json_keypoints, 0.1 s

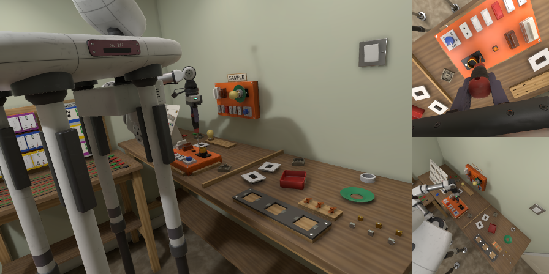R 595 53 230, 0 0 -100, 63 78 0, 31. Base. Camera -395 -673 465, 80 54 -26, 53 -84 -13
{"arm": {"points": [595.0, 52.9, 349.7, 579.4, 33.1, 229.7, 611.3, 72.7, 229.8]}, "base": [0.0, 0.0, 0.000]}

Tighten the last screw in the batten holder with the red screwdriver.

{"arm": {"points": [595.3, 52.7, 350.3, 592.2, 32.6, 230.2, 598.9, 73.2, 230.3]}, "base": [-0.1, 0.1, 0.000]}
